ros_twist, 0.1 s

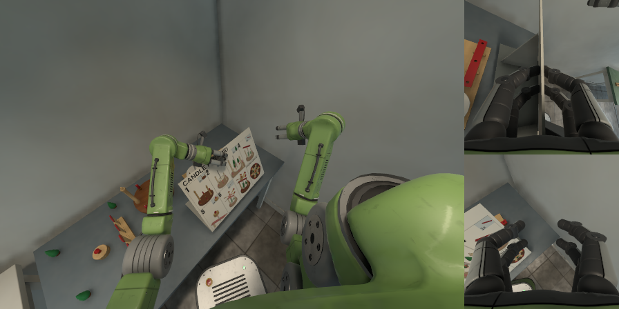R 517 -412 342, 70 -13 -71, -18 -98 0, 51, tips 18 -34 147, 18 34 147, -18 34 147, -18 -34 147. L 509 -117 275, 4 -79 -61, -75 -43 50, 0, tips 18 5 145, 18 -7 145, -18 -7 145, -18 5 145. Base. Camera 106 -25 812, 60 -20 -78, -31 -95 0

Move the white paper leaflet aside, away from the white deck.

right_twist: {linear: {x: 0.000, y: 0.000, z: 0.000}, angular: {x: 0.00, y: 0.00, z: 0.00}}
right_gripper: {position: 0.052}
right_thumb: {thumb_x: 0.000, thumb_y: 0.000, thumb_z: 0.000}
right_index: {index_x: 0.000, index_y: 0.000, index_z: 0.000}
right_middle: {middle_x: 0.000, middle_y: 0.000, middle_z: 0.000}
right_ring: {ring_x: 0.000, ring_y: 0.000, ring_z: 0.000}
left_twist: {linear: {x: 0.100, y: -0.212, z: -0.017}, angular: {x: 0.00, y: 0.00, z: 0.00}}
left_gripper: {position: 0.000}
left_thumb: {thumb_x: 0.000, thumb_y: 0.000, thumb_z: 0.000}
left_index: {index_x: 0.000, index_y: 0.000, index_z: 0.000}
left_middle: {middle_x: 0.000, middle_y: 0.000, middle_z: 0.000}
left_ring: {ring_x: 0.000, ring_y: 0.000, ring_z: 0.000}
cmd_vel: {linear: {x: 0.000, y: 0.000}, angular: {z: 0.00}}
